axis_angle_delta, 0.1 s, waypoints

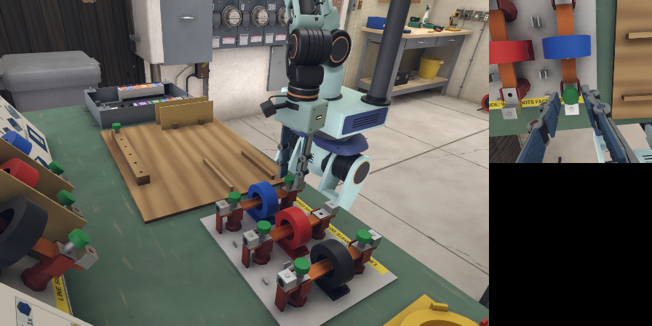R 345 247 104, 0 0 -100, 16 -99 0, 36. Base. Camera 816 727 491, -50 -72 -48, -83 55 5

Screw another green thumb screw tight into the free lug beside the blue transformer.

position: 0.0 0.0 0.0; rotation: 0.00 0.01 1.00 37.2
base: 0.0 0.0 0.0
